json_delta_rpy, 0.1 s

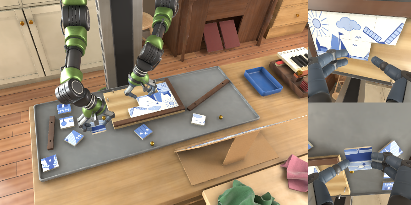R 584 -289 830, 0 -1 -100, -1 -100 1, 45, tips 0 -30 129, 12 32 131, -12 32 131. L 467 -55 825, 0 16 -99, -1 -99 -16, 50, tips 0 34 131, 12 -33 132, -12 -33 132. Base. Camera 1275 -333 1704, -63 26 -73, 35 94 4

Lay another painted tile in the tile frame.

{"right": {"position": {"x": -0.1, "y": 0.1, "z": 0.3}, "grip": 0.24}, "left": {"position": {"x": 3.2, "y": 3.8, "z": 1.1}, "rotation": {"roll": -0.1, "pitch": -0.2, "yaw": 1.0}}}
